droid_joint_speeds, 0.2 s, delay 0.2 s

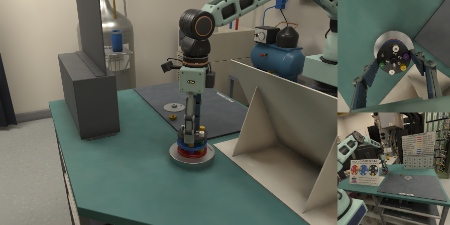R joints -13 63 -19 51 18 68 39, 698 59 92, 0 -1 -100, -66 -75 1, 83. Torso joints 446. Base. Camera 1080 687 470, -40 -82 -41, -90 44 0

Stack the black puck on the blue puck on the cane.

[0.00, -0.01, 0.00, 0.01, 0.00, 0.00, 0.00, 0.27, 0.000, 0.000, 0.000, 0.00]
